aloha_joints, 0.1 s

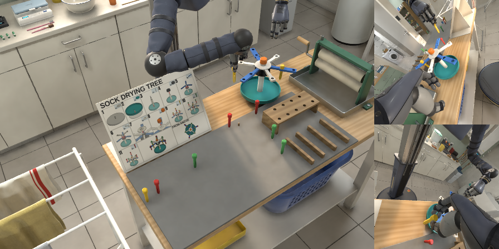R joints 12 55 -19 120 94 -92 -72, 334 -236 1114, 1 0 -100, -38 93 0, 12, tips 15 33 124, 24 60 125, 6 59 125, -10 42 56, -22 42 51. L joints 21 49 -39 115 74 -66 -38, 405 158 1062, 0 0 -100, -20 98 0, 35, tips 15 -22 124, 23 -72 125, 6 -72 125, -10 -40 66, -21 -39 60. Torso joints 937. Base. Camera 685 -1386 1984, -32 63 -71, 91 41 -5
[0.367, 0.863, -0.672, 2.012, 1.283, -1.157, -0.665, 0.37, 0.015, -0.022, 0.124, 0.023, -0.072, 0.125, 0.006, -0.072, 0.125, -0.010, -0.040, 0.066, -0.021, -0.039, 0.060, 0.209, 0.966, -0.337, 2.091, 1.635, -1.599, -1.255, 0.12, 0.015, 0.033, 0.124, 0.024, 0.060, 0.125, 0.006, 0.059, 0.125, -0.010, 0.042, 0.056, -0.022, 0.042, 0.051, 0.937, 0.000, 0.000, 0.000]

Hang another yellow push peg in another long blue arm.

[0.368, 0.865, -0.670, 2.009, 1.290, -1.158, -0.668, 0.37, 0.014, -0.021, 0.124, 0.023, -0.072, 0.125, 0.006, -0.072, 0.125, -0.010, -0.040, 0.066, -0.021, -0.039, 0.060, 0.505, 0.759, -0.576, 1.970, 1.609, -1.785, -1.323, 0.00, 0.016, 0.042, 0.121, 0.023, 0.055, 0.123, 0.006, 0.054, 0.123, -0.010, 0.042, 0.057, -0.021, 0.041, 0.052, 0.936, 0.000, 0.000, 0.000]
